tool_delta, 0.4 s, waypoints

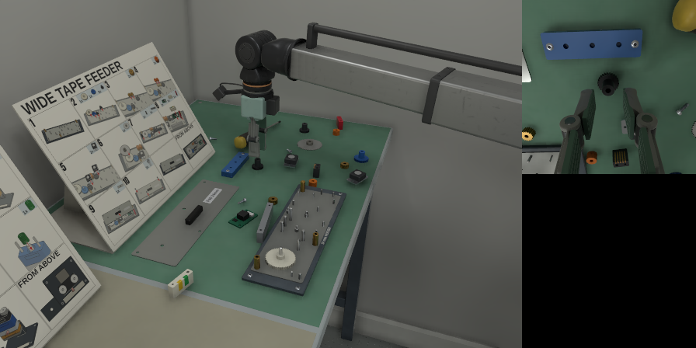R -8 506 1005, 0 100 0, 35 0 94, 29. Base. Camera 561, 0 50 87, 100 0 0

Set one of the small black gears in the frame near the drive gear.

R500499532
